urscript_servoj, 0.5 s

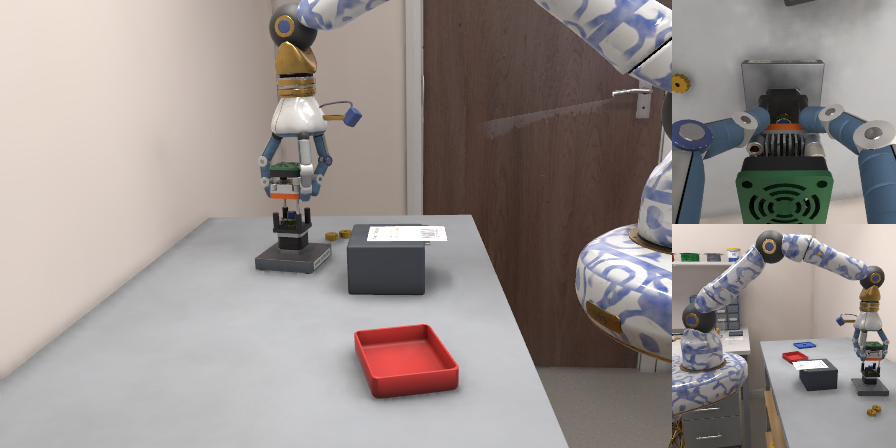R joints 40 42 7 71 -4 67 -61, 515 -332 128, 0 1 -100, 89 45 1, 48, tips 0 -21 147, 18 11 147, -47 27 148. Torso joints 509. Base. Camera 699 593 322, -24 -94 -26, -97 26 -4
servoj([0.7044, 0.7399, 0.1175, 1.2389, -0.0729, 1.1743, -1.0593])
rq_move(169)
set_thumb([0.000, -0.021, 0.147])
set_index([0.018, 0.011, 0.147])
set_middle([-0.047, 0.027, 0.148])
set_torso([0.509])
set_base([0.000, 0.000, 0.0000])

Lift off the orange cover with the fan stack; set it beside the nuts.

servoj([0.7037, 0.7107, 0.1194, 1.1786, -0.0689, 1.2634, -1.0624])
rq_move(195)
set_thumb([0.000, -0.020, 0.147])
set_index([0.016, 0.012, 0.147])
set_middle([-0.040, 0.023, 0.147])
set_base([0.000, 0.000, -0.0001])
